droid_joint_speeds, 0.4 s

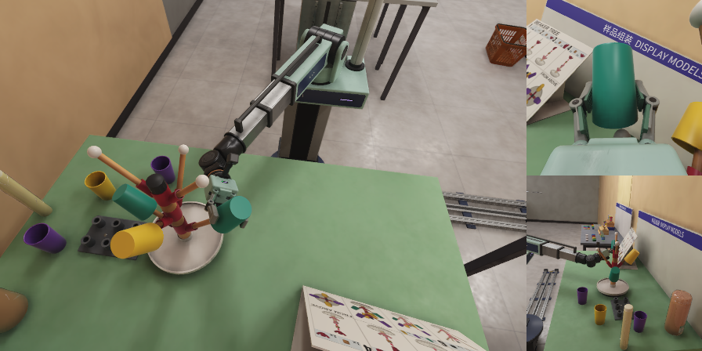R joints 26 85 119 119 116 -56 39, 868 -217 269, 86 41 31, 21 -84 50, 61. Torso joints 668. Base. Camera 1118 -115 815, -57 -6 -82, -13 99 2

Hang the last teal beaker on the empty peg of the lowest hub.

[0.05, -0.08, 0.007, 0.007, 0.01, -0.05, -0.05, 0.39, 0.000, 0.000, 0.000, 0.000]
